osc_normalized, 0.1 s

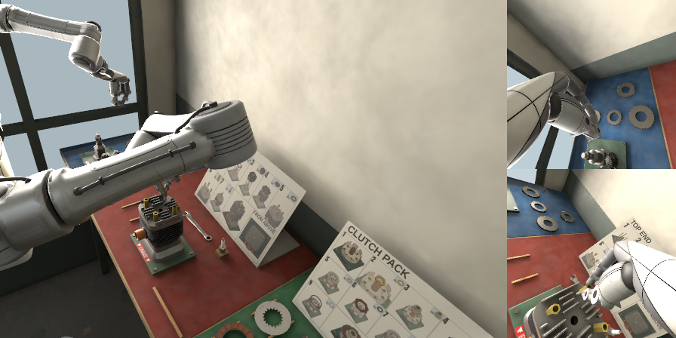R 490 45 1061, 0 0 -100, 83 55 0, 1, tips 17 39 134, 17 63 135, 7 48 68, -11 47 60. L 504 439 1169, 0 0 -100, -87 -50 0, 0, tips 19 -45 122, 20 -58 124, 7 -47 74, -11 -45 65. Base. Camera 155 -748 1757, 53 62 -58, 80 -59 11

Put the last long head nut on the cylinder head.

[0.000, 0.001, -0.017, 0.000, 0.000, 0.000, 1.00, 0.000, 0.000, 0.000, 0.000, 0.000, 0.000, 0.000, 0.000, 0.000, 0.000, 0.000, 0.000, 0.000, 0.000, 0.000, 0.000, 0.000, 0.000, 1.00, 0.000, 0.000, 0.000, 0.000, 0.000, 0.000, 0.000, 0.000, 0.000, 0.000, 0.000, 0.000, 0.000, 0.000, 0.000]
